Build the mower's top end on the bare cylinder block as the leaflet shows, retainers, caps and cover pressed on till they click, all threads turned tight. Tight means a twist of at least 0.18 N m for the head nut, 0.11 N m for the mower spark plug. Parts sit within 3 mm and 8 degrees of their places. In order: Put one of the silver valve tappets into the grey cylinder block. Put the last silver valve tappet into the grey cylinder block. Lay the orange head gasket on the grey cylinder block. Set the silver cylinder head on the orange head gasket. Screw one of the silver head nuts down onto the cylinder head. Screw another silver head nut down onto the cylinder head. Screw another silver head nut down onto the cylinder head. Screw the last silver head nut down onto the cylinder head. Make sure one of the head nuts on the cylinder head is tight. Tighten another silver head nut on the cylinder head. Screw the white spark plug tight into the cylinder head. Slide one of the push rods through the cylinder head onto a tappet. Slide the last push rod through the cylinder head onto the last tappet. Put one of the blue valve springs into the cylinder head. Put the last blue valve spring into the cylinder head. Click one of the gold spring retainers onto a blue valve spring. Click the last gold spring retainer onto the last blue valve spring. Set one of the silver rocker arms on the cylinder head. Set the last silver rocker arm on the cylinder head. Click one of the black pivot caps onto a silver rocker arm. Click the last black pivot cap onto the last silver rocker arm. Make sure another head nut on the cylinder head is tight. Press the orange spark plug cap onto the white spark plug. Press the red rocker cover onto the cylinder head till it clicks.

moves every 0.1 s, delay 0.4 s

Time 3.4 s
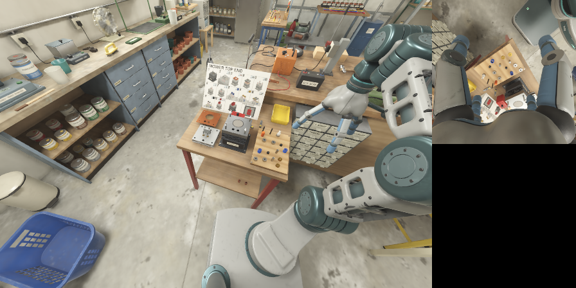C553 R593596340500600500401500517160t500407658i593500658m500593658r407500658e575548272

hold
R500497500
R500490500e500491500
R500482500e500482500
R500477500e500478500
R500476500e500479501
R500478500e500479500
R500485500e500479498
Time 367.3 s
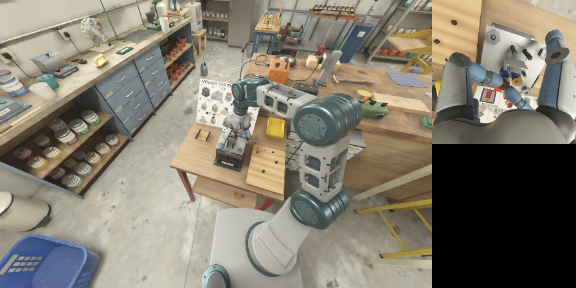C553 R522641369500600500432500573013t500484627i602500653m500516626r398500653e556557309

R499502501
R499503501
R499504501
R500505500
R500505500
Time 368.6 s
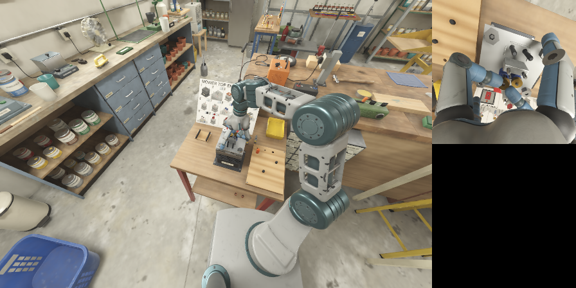C553 R521642369500600500432500573013t500484627i597500656m500516627r403500656e556557309

R500494500
R500498500
hold
hold
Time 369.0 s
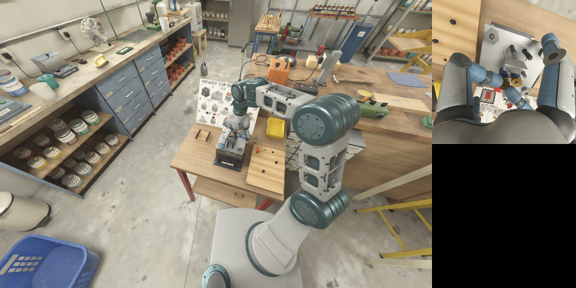C553 R521641369500600500432500573013t500484627i597500656m500516627r403500656e556557309

R500501500
R501503500
R501504499
R500505499
R500505500
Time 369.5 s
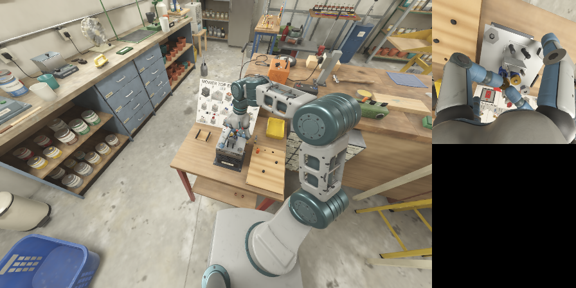C553 R521640369500600500432500573013t500484627i597500656m500516627r403500656e556557309

R500505501
R500505501
R499499500
hold
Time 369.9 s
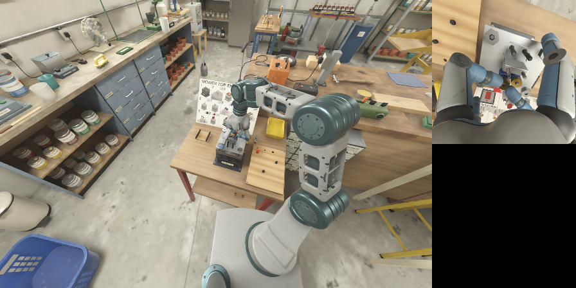C553 R521642369500600500432500573013t500484627i597500656m500516627r403500656e556557309

Rm500497498
hold
hold
hold
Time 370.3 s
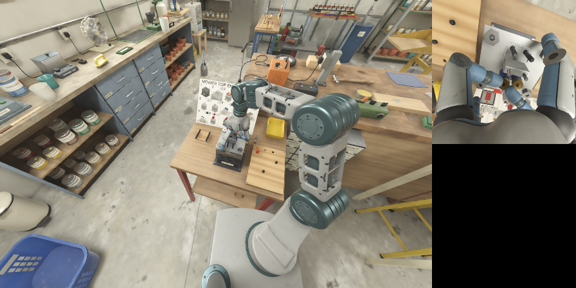C553 R521643369500600500432500573013t500484627i597500656m500516627r403500656e556557309

R500499500497500497500
R501498500494500494500
R501499501492500491500
R501499500492500490500
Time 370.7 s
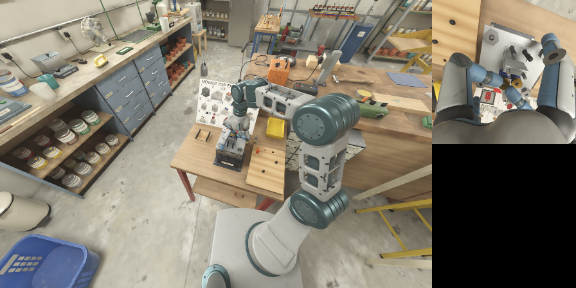C553 R521643369500600500432500573013t500484627i597500656m500516627r403500656e556557309

R499500500493500492500
R499500500495500494500
hold
R500500499
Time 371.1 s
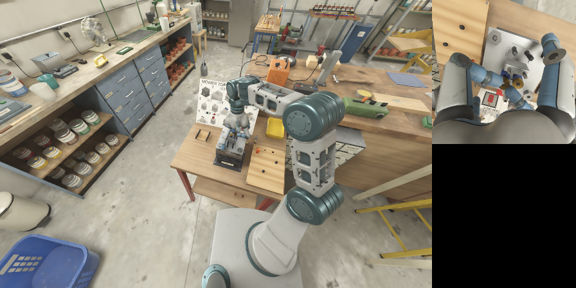C553 R522642369509599491432513573012t500484627i597500656m500516627r403500656e552558313

hold
hold
hold
R500501500
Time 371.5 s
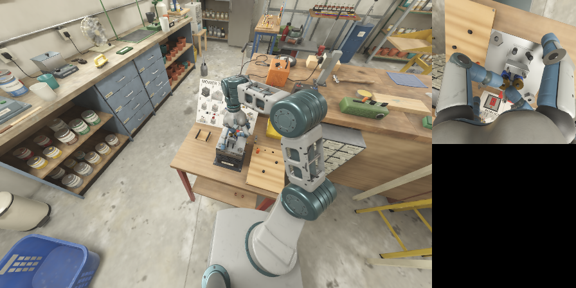C553 R522642369516598485434522572012t500484627i597500656m500516627r403500656e546560318

R500503500
R500504500
R501503500
R501502500502500503500
R500501500505500505500
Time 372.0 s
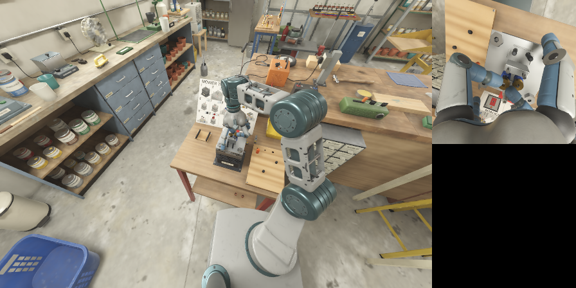C553 R522642369516598485434522572012t500484627i597500656m500516627r403500656e545560318

R501501500506500507500
R500501500507500508500
R500501500507500509500
R500501499506500508500
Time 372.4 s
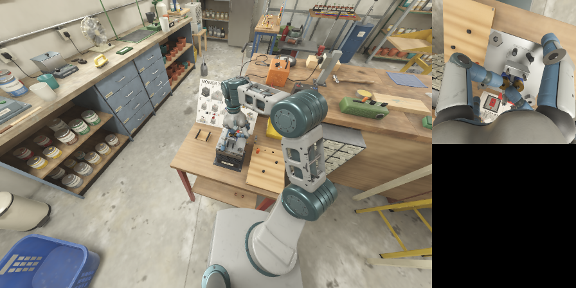C553 R522643369515598486433520572013t500484627i597500656m500516627r403500656e547560317

R500500499504500505500
hold
hold
Rt500502498m500498498
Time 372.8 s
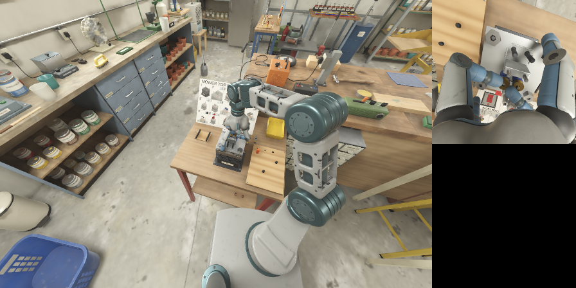C553 R521644369504600497432505573012t500484627i597500656m500516627r403500656e553558312

R500501500t500501499m500499499
Rt500499500m500501500
R500501500t500496500m500503500
Rt500496500m500504500
